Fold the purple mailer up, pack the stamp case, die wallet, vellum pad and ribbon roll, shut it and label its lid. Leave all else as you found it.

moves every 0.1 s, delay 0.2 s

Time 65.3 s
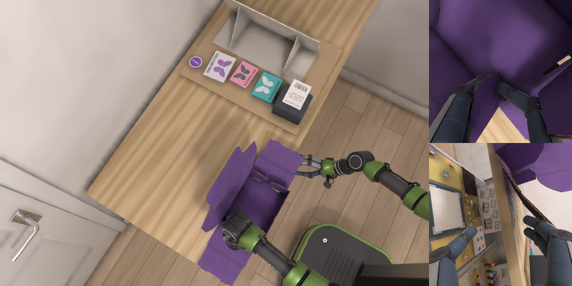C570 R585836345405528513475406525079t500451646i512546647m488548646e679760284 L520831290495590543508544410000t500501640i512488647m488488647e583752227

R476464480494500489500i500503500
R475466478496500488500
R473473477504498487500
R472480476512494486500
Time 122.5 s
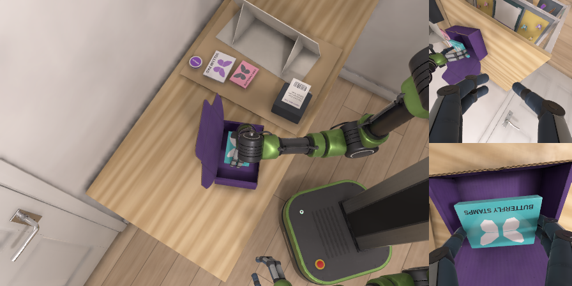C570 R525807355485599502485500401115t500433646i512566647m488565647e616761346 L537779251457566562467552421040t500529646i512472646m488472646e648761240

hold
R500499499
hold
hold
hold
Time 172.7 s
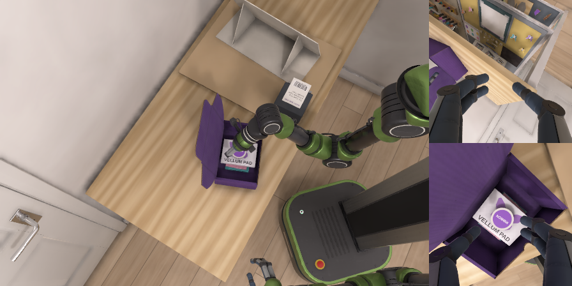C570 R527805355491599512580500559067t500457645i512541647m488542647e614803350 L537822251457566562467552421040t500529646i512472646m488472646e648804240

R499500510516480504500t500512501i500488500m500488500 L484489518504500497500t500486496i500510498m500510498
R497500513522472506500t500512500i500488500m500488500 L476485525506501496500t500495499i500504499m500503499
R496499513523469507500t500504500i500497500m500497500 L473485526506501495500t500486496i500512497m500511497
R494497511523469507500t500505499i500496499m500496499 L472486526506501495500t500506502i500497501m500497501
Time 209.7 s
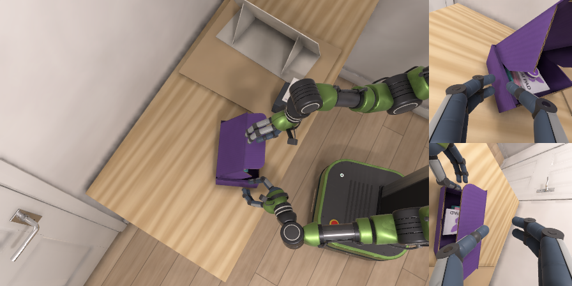C570 R535765349428566478435425486038t500472645i512528646m488527647e643743376 L535813320432552551544472586018t500519646i512483646m488484646e646759280

hold
hold
hold
hold
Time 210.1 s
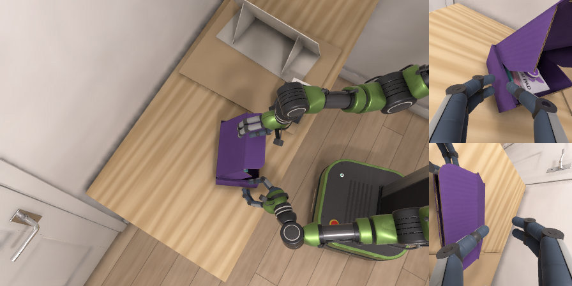C570 R530766354431572492429430492038t500472645i512528646m488527647e637738374 L535813320432552551544472586018t500519646i512483646m488484646e646759280

Lt500494499
hold
R498502500
R497503500
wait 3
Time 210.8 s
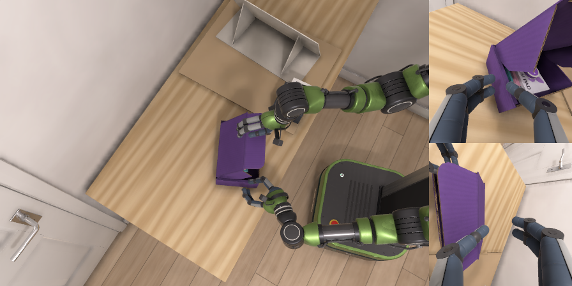C570 R530767354431572492429430492038t500472645i512528646m488527647e637738374 L535813320432552551544472586018t500518645i512483646m488484646e646759280

R503511500500500498500
R507522500501500496500
R510530500501500494500
R511532499501500493500 Lt500494500
R511532499501499492500
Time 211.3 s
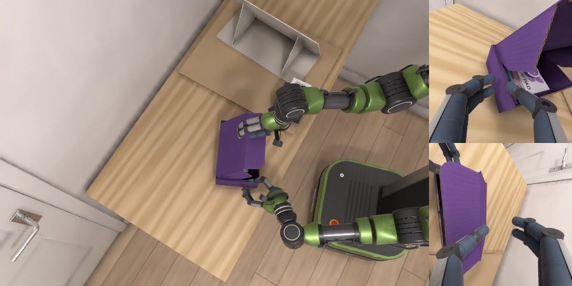C570 R531770354432573492427432492038t500472645i512528646m488527647e637738374 L535813320432552551544472586018t500518645i512483646m488484646e646759280

R512532499501499492500
R512532499501500491500
R512532499501500490500t500498501 Lt500494499
R510532499501500489500
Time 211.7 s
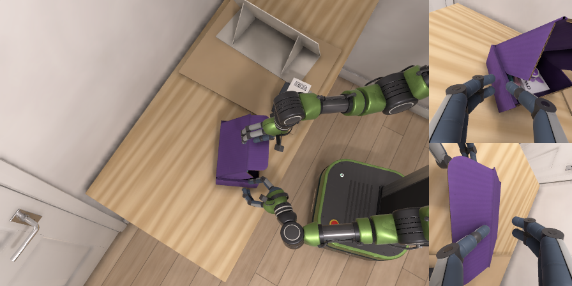C570 R535780354439579493422438490037t500473645i512528646m488527647e638739374 L535813320432552551544472586018t500518646i512483646m488484646e646759280

R506531499501500490500t500497501
R501528500501500492500
R498525500
R495522501499500503500
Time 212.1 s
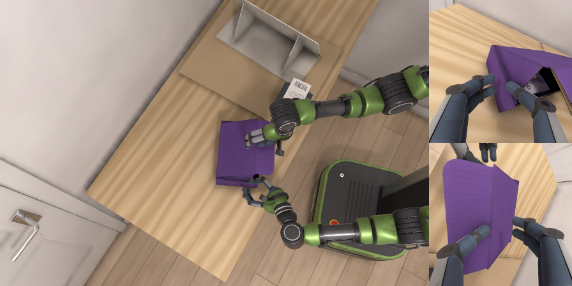C570 R540791353448585494415448490039t500472646i512528646m488527647e637738373 L535813320432552551544472586018t500518646i512483646m488484646e646759280

R495519502498500512500 Lt500494498
R497519502498500519500t500501500
R499518503498500523500t500502500
R501519502498500522500t500503500
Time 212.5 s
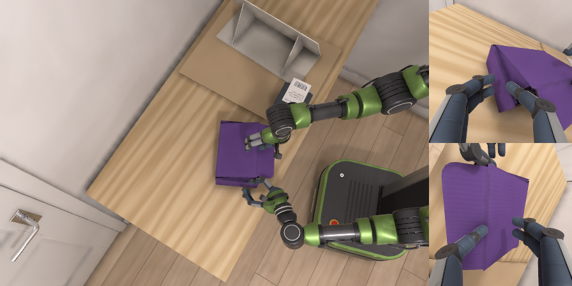C570 R540798353448585494415448490041t500469646i512528646m488527647e637738374 L535813320432552552544472586017t500518646i512483646m488484646e646759280

R501519502497500520500t500504500 Lt500495499
R502518501498500517500
R502516500498500514500t500505499
R501512500499500510500t500502500
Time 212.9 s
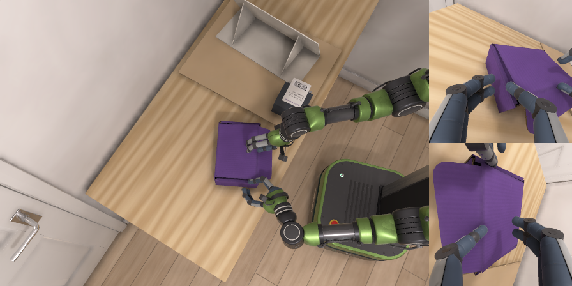C570 R540804353430571492429430492041t500469646i512528646m488527647e650748376 L535813320432552551544473586017t500518645i512483646m488484646e645759280

R498509499
R496506499t500495502 Lt500496500
Rt500492503
Rt500491503
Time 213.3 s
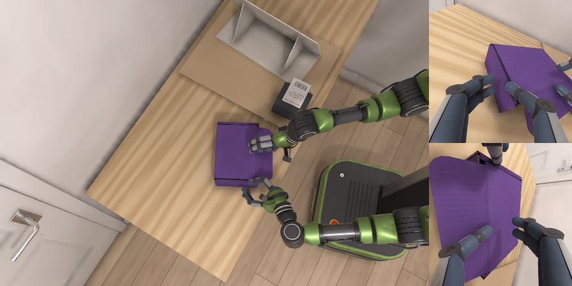C570 R542807354422562491438422493032t500478643i512528646m488527647e657752377 L535813320432552551543473586017t500517645i512483646m488484646e645758280

Rt500489503
R495501499t500488503
R495494499t500487504 Lt500497500
R495486499t500486503
R495479499t500488503
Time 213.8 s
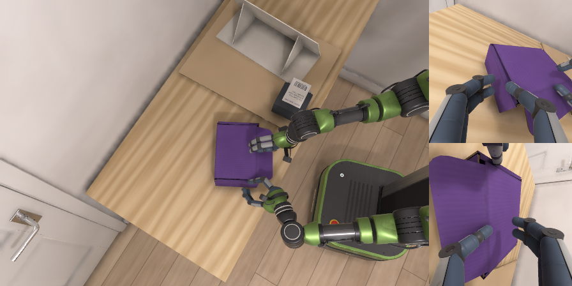C570 R542806354422562491439421493033t500477644i512528646m488527647e658752377 L535813320432552551543473586017t500517645i512483646m488484646e645759280

R495473499
R496470500t500498500
R496469500t500502499
R496468501t500506498
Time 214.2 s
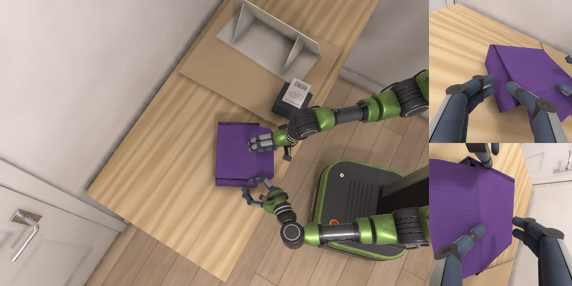C570 R541800353422561491439421493047t500463648i512528646m488527647e657752377 L535813320432552551543473586018t500518645i512483646m488484646e646759280

R495467501t500507498
R495467501t500506499
R495468500
R496468500
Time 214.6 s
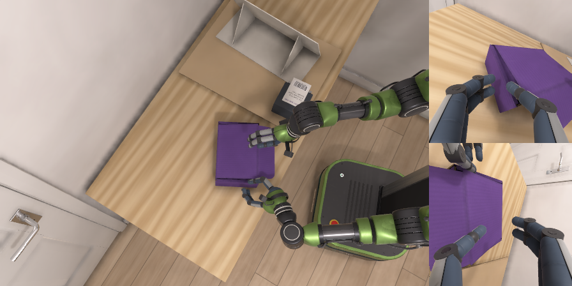C570 R540789353421561491439421493042t500468646i512528646m488527647e656751377 L535813320432552551543472586018t500518646i512483646m488484646e646759280

R496473500
R497484501
hold
R499499501
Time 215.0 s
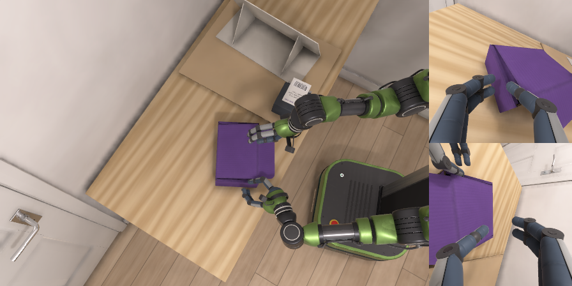C570 R539778353421561491439421493039t500471646i512528646m488527647e653750377 L535813320432552551543472586018t500518646i512483646m488484646e646759280

Lt500495499
hold
R502502501500498501500 Lt500495500
R518508503498488505500t500505499i500497500m500496500
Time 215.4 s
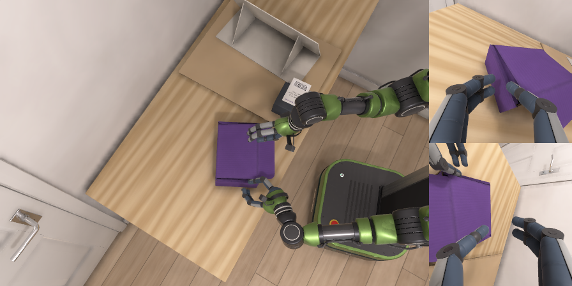C570 R539776354421561491439421493039t500471646i512528646m488527647e653749377 L535813320432552551543472586018t500518645i512483646m488484646e646759280

R536515505496477510500t500502500i500498500m500499500
R548523498495473514500t500506498i500495499m500495499
R550529489496473517500t500499500i500500501m500501500
R545536479497477517500i500501500
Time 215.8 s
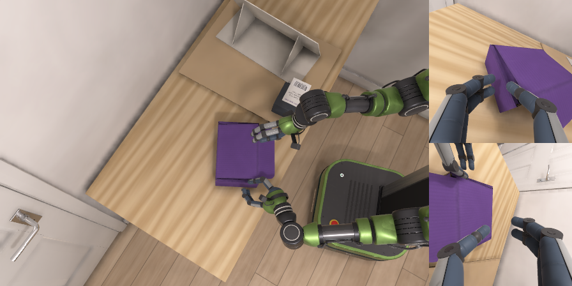C570 R544778354420557480444418488034t500474645i512526646m488525647e660753379 L535813320432552552544472586018t500519646i512483646m488484646e646759280

R540541473497479517500t500497501 Lt500495499
R535546472497481517500i500501500
R531550475498483517500
R523555483498484517500
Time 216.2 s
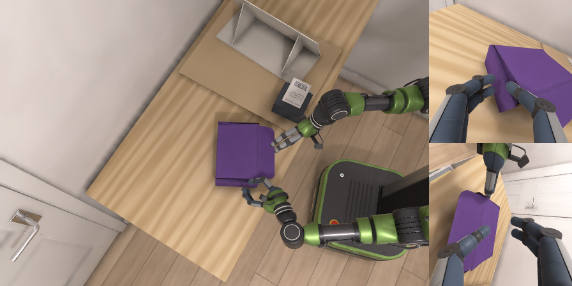C570 R560789348420540455467408478035t500474645i512526646m488526646e682760384 L535813320432552551543472586017t500518646i512483646m488484646e645759280

R513558494499486518500
R498554512500489518500
R487545525502493517500 Lt500496499
R486529524
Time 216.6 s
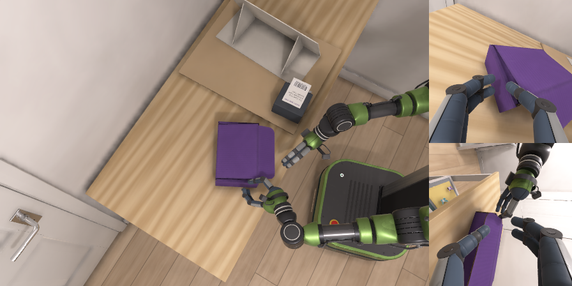C570 R569806340425522438491403476036t500473645i512526647m488526646e692761386 L535813320432552551543473586017t500518646i512483646m488484646e645759280

R491515515502499506500
hold
R498501501
hold
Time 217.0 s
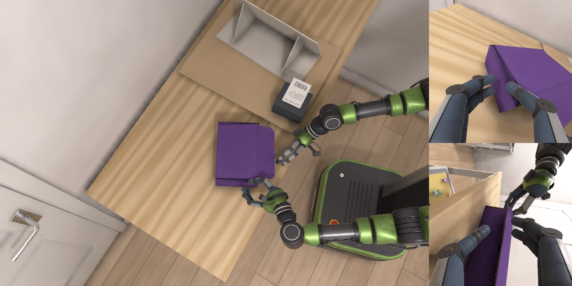C570 R565818347426512434507403475036t500473645i512526647m488526646e687761386 L535813320432552551544472586018t500518645i512483646m488484646e645759280

hold
hold
R493499501500500499500
R487497501499500498500
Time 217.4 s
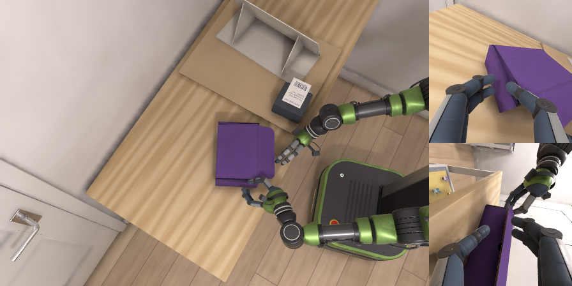C570 R565818347426512434508404474036t500473645i512526647m488526646e687761386 L535813320432552551543472586018t500518645i512483646m488484646e645759280

R482495501 Lt500496500
R481495501498500498500
R480494501
R481495501498501498500 Lt500495500
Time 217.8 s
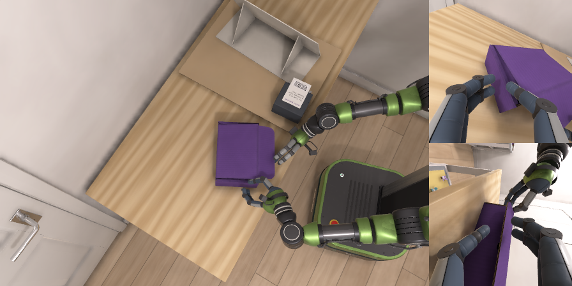C570 R561816347426512434506403475036t500473645i512526647m488526646e684760386 L535813320432552551543472586018t500518645i512483646m488484646e645759280

R486496501
hold
hold
hold
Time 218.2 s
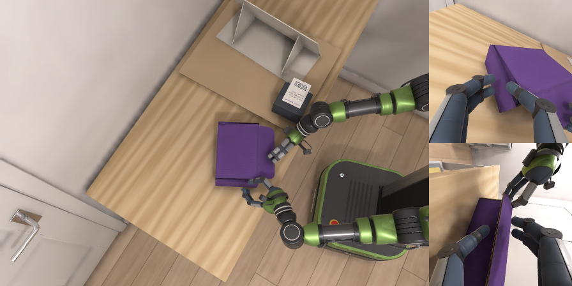C570 R556815348426512434504403477036t500473645i512526647m488526646e678759386 L535813320432552551543472586018t500518646i512483646m488484646e645759280

R499501500
hold
Rt500505500i500495500m500495500
hold
Rt500505500i500495500m500495500
Rt500505500i500495500m500495500
Rt500505500i500495500m500495500
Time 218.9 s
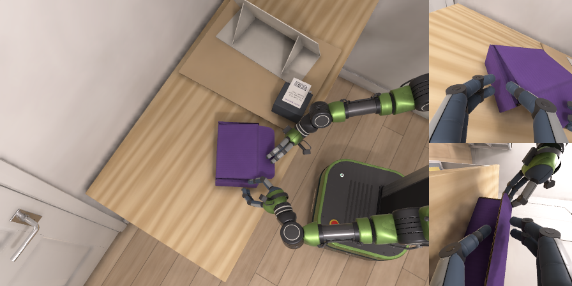C570 R556814348426512434504403477029t500476645i512523647m488523647e678759386 L535813320432552551543472586018t500518646i512483646m488484646e645759280

Rt500505500i500495500m500495500 Lt500495499
Rt500505500i500495500m500495500
Rt500505500i500495500m500495500
Rt500505500i500495500m500495500
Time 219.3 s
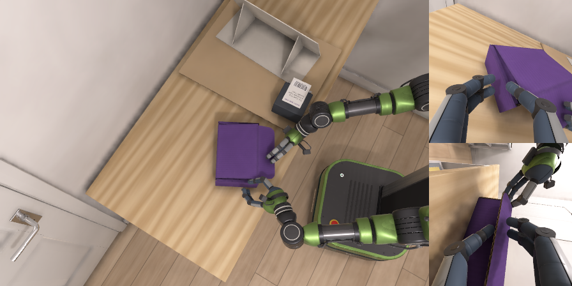C570 R556814348426512434504403477018t500482645i512517647m488517647e678759386 L535813320432552551543472586018t500518646i512483646m488484646e645759280

Rt500505500i500495500m500495500
Rt500505500i500495500m500495500
Rt500505500i500495500m500495500
Rt500501500i500495500m500499500
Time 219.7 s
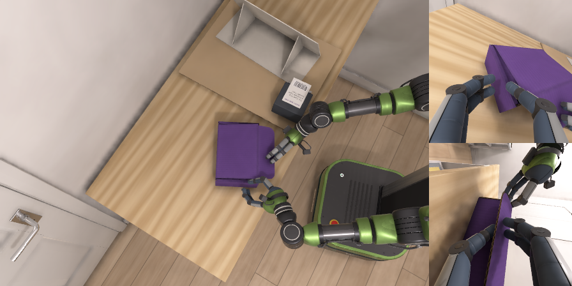C570 R556814348426512434504403477006t500488645i512512647m488512647e678759386 L535813320432552551543472586017t500518645i512483646m488484646e645759280

Rt500505498i500496498m500495498
Rt500515492i500489494m500487494
Rt500525485i500482490m500480490 Lt500496499
Rt500526483i500480489m500478488
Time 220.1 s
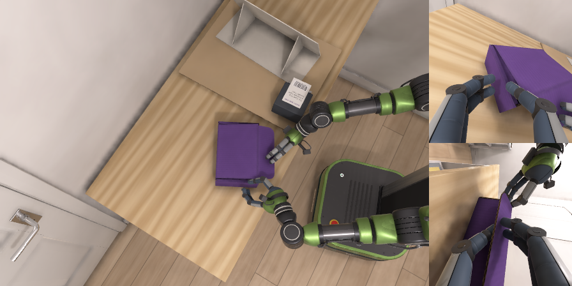C570 R556814348426512434504403477002t500490646i512508647m488510647e678759386 L535813320432552551543472586017t500518645i512483646m488484646e645759280

Rt500525484m500479489
Rt500525485
hold
Lt500495500
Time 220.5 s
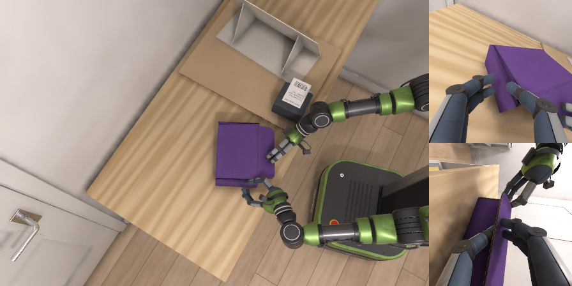C570 R556814347426512434505403477000t500492644i512507646m488509646e678759386 L535813320432552551543472586018t500518645i512483646m488484646e645759280

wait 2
R498495501503499502500
R496488501506499505500
R495482501508499507500
R493479501508499507500
R491477501507499506500i500479489m500483491
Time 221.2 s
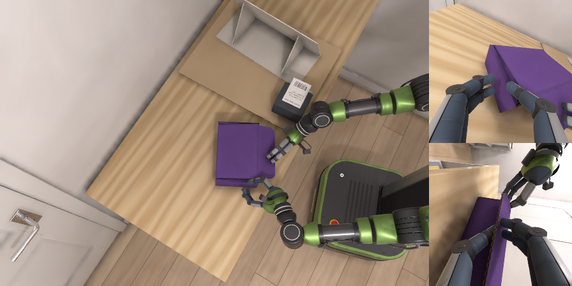C570 R556813347426512434507403475000t500492644i512507646m488507646e678759386 L535813320432552551543472586018t500518646i512483646m488484646e645759280

R490477500506499505500
R490479500503500502500
R490480500501500500500
R490480500500501498500i500477488m500485492
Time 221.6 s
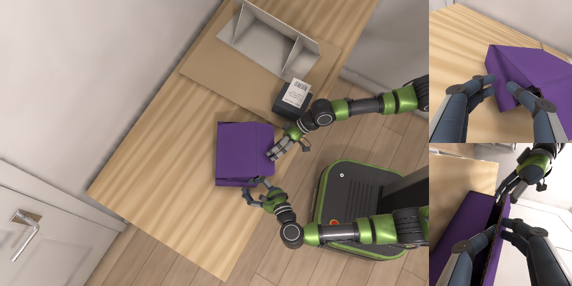C570 R554806348426512433514406468000t500492644i512509646m488506645e680760386 L535813320432552551543472586018t500518646i512483646m488484646e645759280

R489481500499500498500
R488482500499500498500
R486483500
R485484501
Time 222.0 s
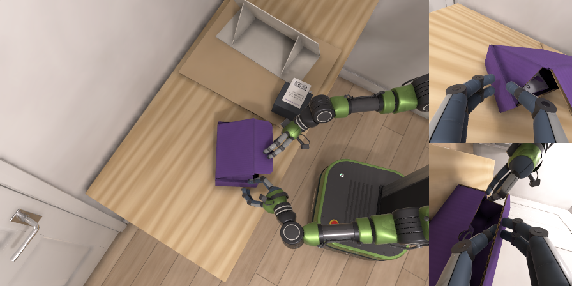C570 R551799348426513434513406468000t500492644i512509646m488505645e679759386 L535813320432552551543472586018t500518646i512483646m488484646e645759280

R484486501501499500500
R483488501502498502500
R482492501504498505500
R483498501506497510500 Lt500495499
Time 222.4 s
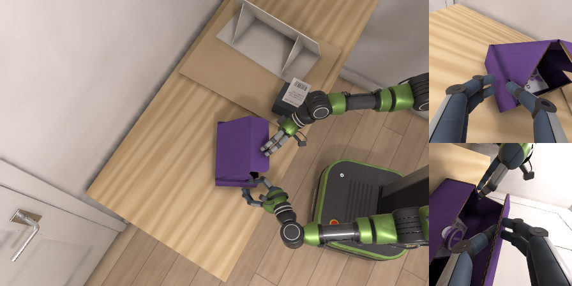C570 R547793348427512433512406469000t500493644i512509646m488506645e675759386 L535813320432552551543473586018t500518646i512483646m488484646e645759280

R482503501507496514500
R484508501508496516500
R484510500508496516500
R485512500508497516500
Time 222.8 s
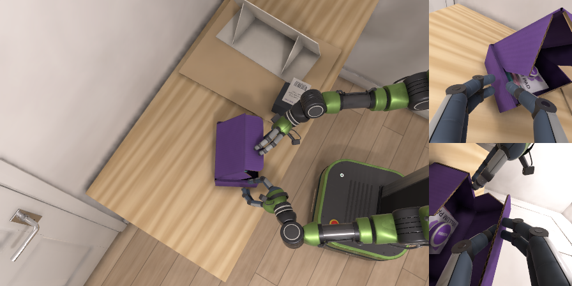C570 R542791348428508431523409465000t500493644i512510646m488506645e670757386 L535813320432552551543473586017t500518645i512483646m488484646e645759280

R486512500507498514500
R489510500505499509500
hold
hold
